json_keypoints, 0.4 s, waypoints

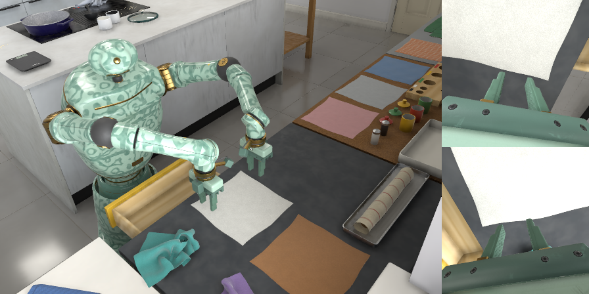R 662 -56 843, -1 -1 -100, 100 -4 -1, 41. L 675 172 843, 0 0 -100, -100 4 0, 39. Base. Camera 1354 -638 1734, -58 55 -60, 72 69 -6
{"right": {"points": [663.4, -55.2, 962.5, 631.9, -55.0, 842.8, 693.0, -57.6, 842.3]}, "left": {"points": [675.0, 171.8, 963.5, 645.2, 173.2, 843.6, 704.1, 171.0, 843.4]}, "base": [0.0, 0.0, 0.000]}

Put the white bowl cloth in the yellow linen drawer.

{"right": {"points": [664.3, -55.4, 962.5, 632.9, -55.2, 842.7, 693.9, -57.7, 842.2]}, "left": {"points": [675.2, 171.9, 963.2, 645.4, 173.2, 843.3, 704.3, 171.0, 843.1]}, "base": [23.3, 0.9, 0.000]}
